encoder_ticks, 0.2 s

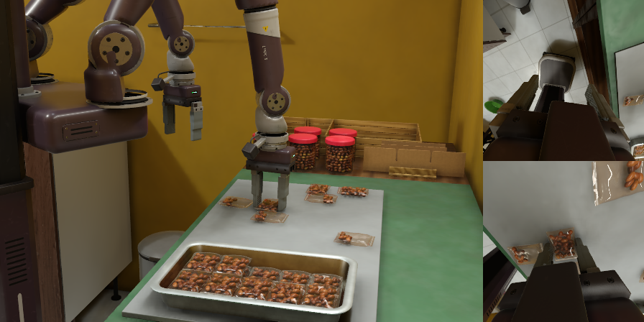R joints 36 26 48 97 0 10 -61, 309 -372 825, -1 1 -100, 41 -91 -1, 46. L joints -37 41 -3 120 0 22 37, 349 -32 919, 0 0 -100, 0 -100 0, 94. Torso joints 734. Base. Camera -606 -1205 1248, 68 68 -26, 71 -70 1
2461,2342,2593,3150,2053,2161,1355,46,1624,2512,2016,3414,2048,2299,2472,94,734,0,0,2048

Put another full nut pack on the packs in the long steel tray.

2462,2312,2584,3171,2052,2179,1355,38,1624,2511,2017,3415,2048,2298,2472,94,734,0,0,2048
